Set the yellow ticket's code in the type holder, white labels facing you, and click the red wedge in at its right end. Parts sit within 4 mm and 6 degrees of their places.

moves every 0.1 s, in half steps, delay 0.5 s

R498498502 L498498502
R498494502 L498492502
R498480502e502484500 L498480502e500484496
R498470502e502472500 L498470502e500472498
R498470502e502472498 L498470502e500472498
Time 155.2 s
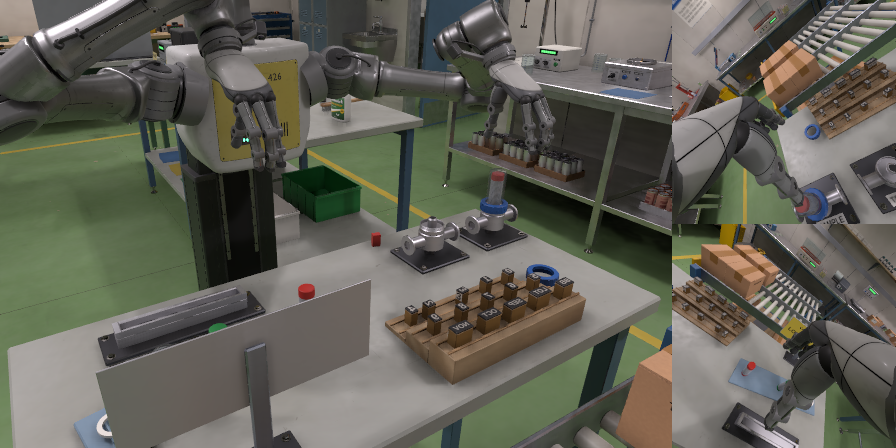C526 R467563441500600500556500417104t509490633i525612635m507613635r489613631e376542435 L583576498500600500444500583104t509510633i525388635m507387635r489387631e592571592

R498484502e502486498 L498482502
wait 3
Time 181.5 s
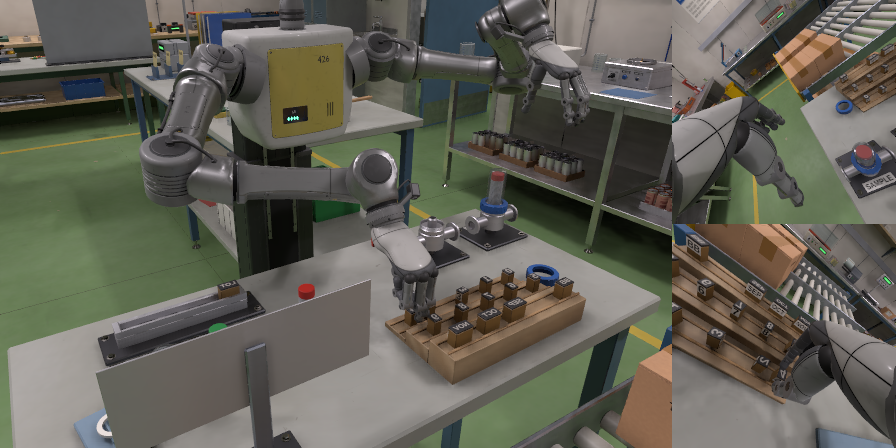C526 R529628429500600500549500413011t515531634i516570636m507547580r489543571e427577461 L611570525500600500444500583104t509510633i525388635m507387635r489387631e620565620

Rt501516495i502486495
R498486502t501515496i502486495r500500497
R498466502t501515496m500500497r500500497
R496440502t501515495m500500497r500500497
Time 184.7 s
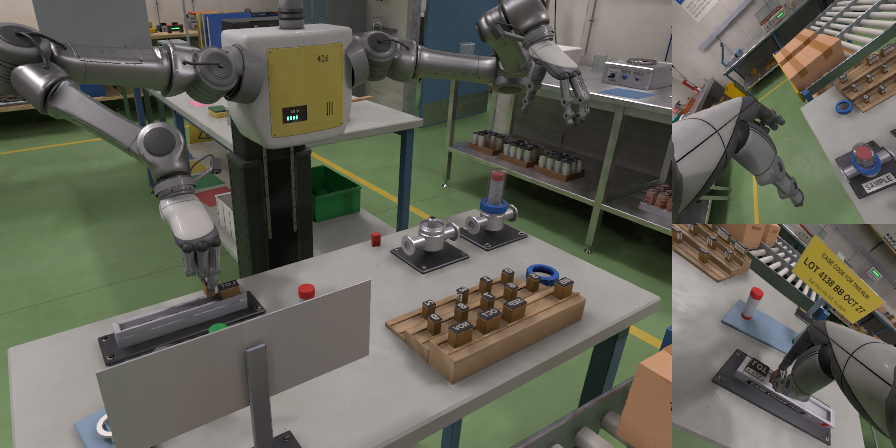C526 R443619437500600500552500414005t516535634i517564635m507549567r489547560e354536494 L611570525500600500444500583104t509510633i525388635m507387635r489387631e620565620

R502498504t500514496
Rt500514496
R500498502t500514496
Rt500515496
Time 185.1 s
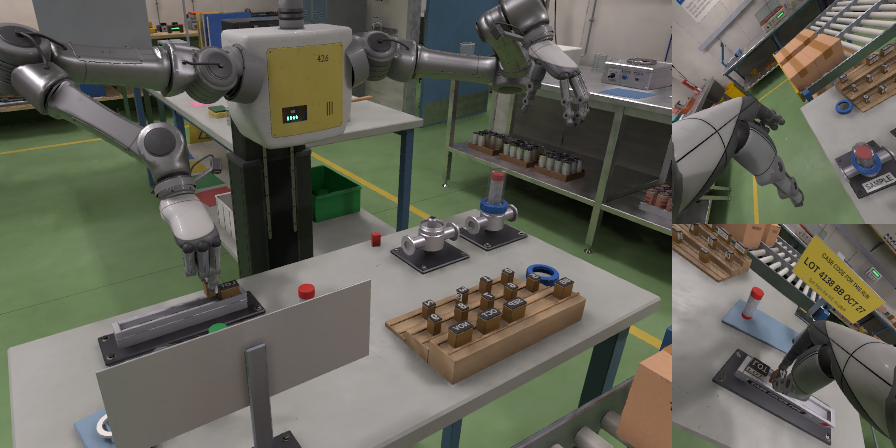C526 R443619437500600500552500414005t516535634i517564635m507549567r489547560e354536494 L611570525500600500444500583104t509510633i525388635m507387635r489387631e619565620

Rt500515496
Rt500515496
R502502504500502500500t500514495
R504506504498504498500t500514495
R504508504498504498500t500514495
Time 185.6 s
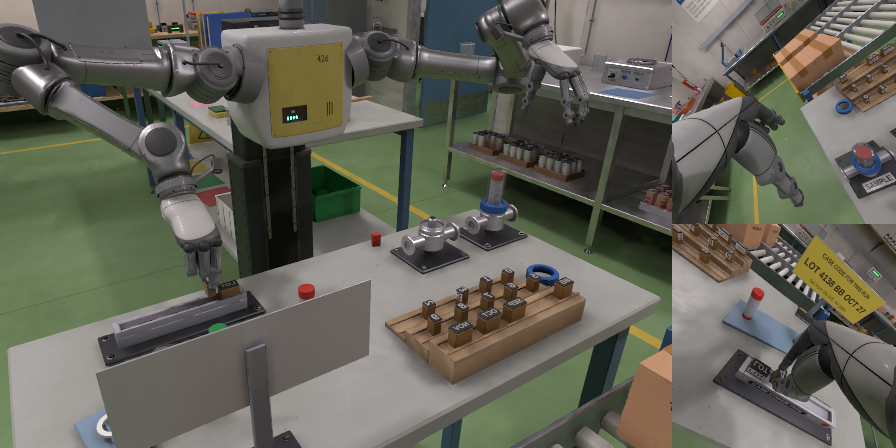C526 R444619438500600500552500414005t516535634i517564635m507549567r489547560e354537494 L611570525500600500444500583104t509510633i525388635m507387635r489387631e619565620

R502508504t500514496
R502508504t500514496
R500508504t500514496
R500508504t499515496
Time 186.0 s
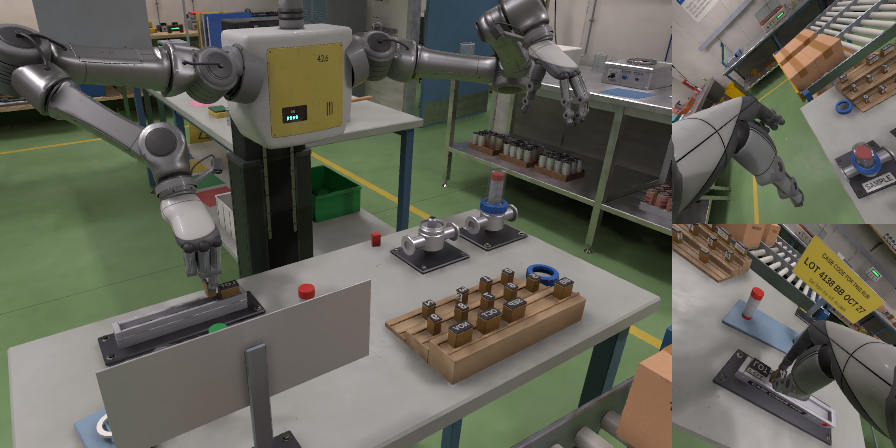C526 R443619438500600500552500414005t516535634i517564635m507549567r489547560e354537493 L611570525500600500444500583104t509510633i525388635m507387635r489387631e619565620

R502508504t499515496
R504506504t499514496
R504504506t499514495
Rt499514495
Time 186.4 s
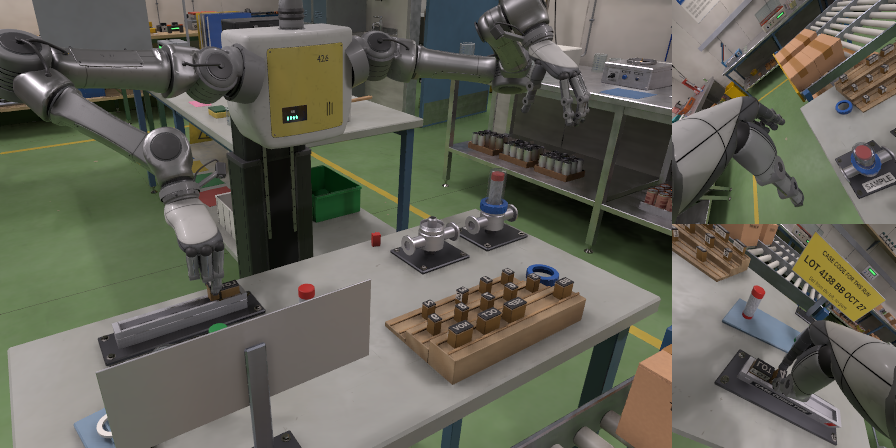C526 R445621438501600499550499413005t516535634i517564635m507549567r489547560e354539493 L611570525500600500444500583104t509510633i525388635m507387635r489387631e619565620

R502500504t499514495
Rt499514496
Rt499514496
Rt499514496
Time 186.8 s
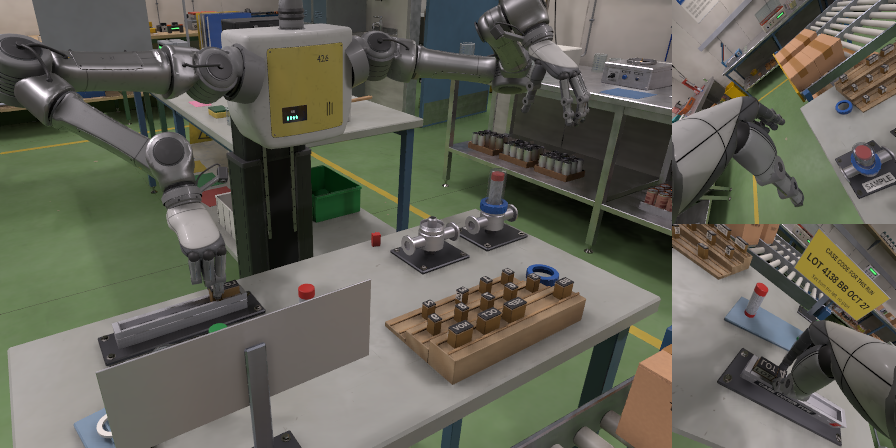C526 R445623438501600499550499413005t516535634i517564635m507549567r489547560e354541492 L611570525500600500444500583104t509510633i525388635m507387635r489387631e619565620

Rt499514496
Rt499513496i502487495
Rt500506498i501494498
Rt500499500i500501500
hold
Ri500501500
Rt500499500
Rt500498500i500502500
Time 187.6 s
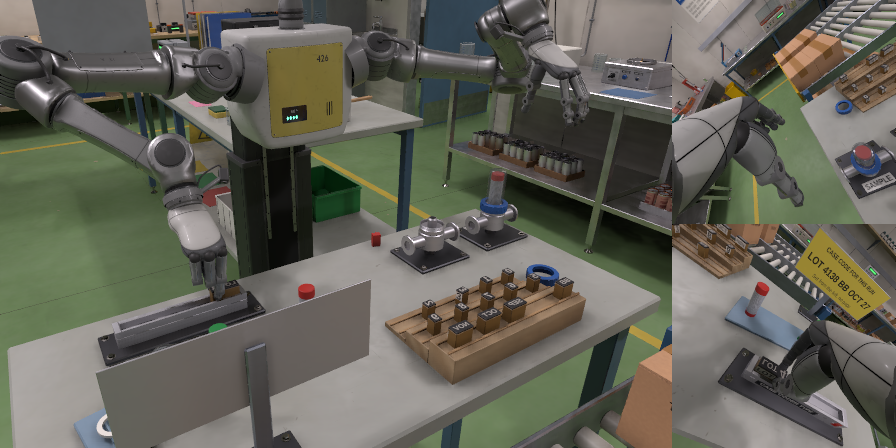C526 R445624439501600499550499413006t516535634i517565635m507549567r489547560e354542492 L611570525500600500444500583104t509510633i525388635m507387635r489387631e619565620

Rt499496500i499504500
hold
Rt500499500m500499505r500498505
Ri500501500r500499506
R500482502m500499509r500499506
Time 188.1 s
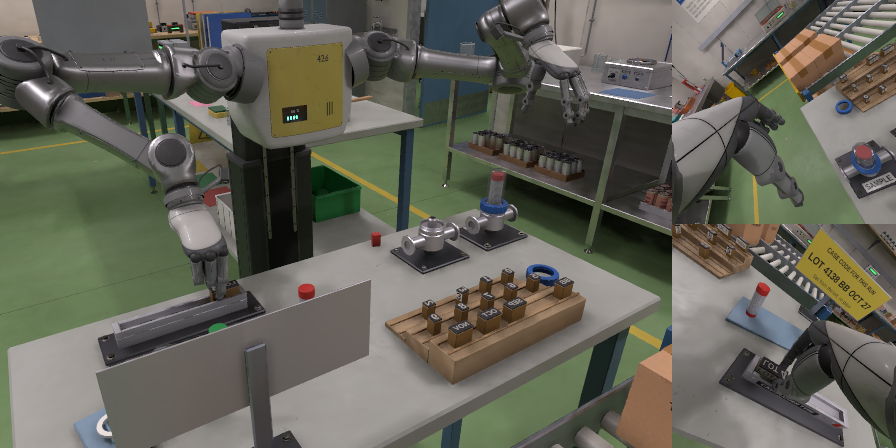C526 R446624439501600499550499413008t516533634i517566635m507549567r489547560e354542492 L611570525500600500444500583104t509510633i525388635m507387635r489387631e620565620

R500460502m500500505r500499506
R524446507
R559444511m500500502r500499503
R587460512m500500502r500499502
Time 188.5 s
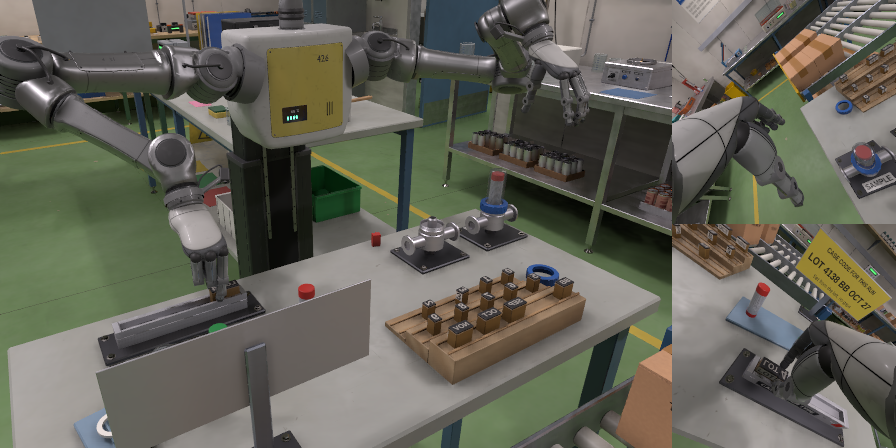C526 R446624439501600499550499413013t515530634i516570635m507548570r489545563e354542492 L611570525500600500444500583104t509510633i525388635m507387635r489387631e620565620

R603482513m500500502e565568431
R609494513m499500502e580570426
R609496515500498500500m499500502
R609498517m500500502
